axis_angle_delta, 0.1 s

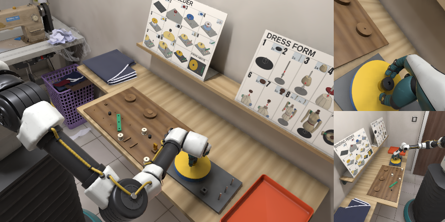R 426 -499 77, 0 -1 -100, 99 15 -1, 43, tips 15 18 124, 23 75 126, 7 76 126, -10 40 66, -21 39 60. Base. Camera -245 -697 919, 67 34 -66, 51 -86 8

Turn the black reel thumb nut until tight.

position: 0.1 -0.1 0.0; rotation: 0.03 0.00 1.00 19.0; gripper: 4.3; thumb: 0.0 0.0 0.0; index: 0.0 0.0 0.0; middle: 0.0 0.0 0.0; little: 0.0 0.0 0.0
base: 0.0 0.0 0.0
